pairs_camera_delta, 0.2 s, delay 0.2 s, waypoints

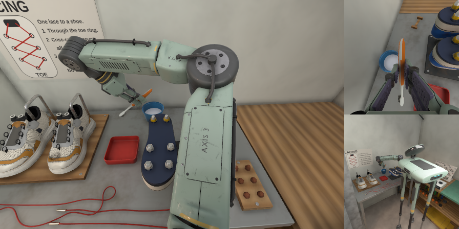R -129 -61 598, 52 42 74, 29 73 -62, 12. Base. Head 6 40. Camera 518, 0 -77 -64

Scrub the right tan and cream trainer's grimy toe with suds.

position x=-74 y=+66 z=-62 rotation rx=+2.4 ry=-7.7 rz=+12.5 grip=-12 | base forward=+0 left=+0 turn_left=+0.0 | head pan=+0.0 tilt=-0.1
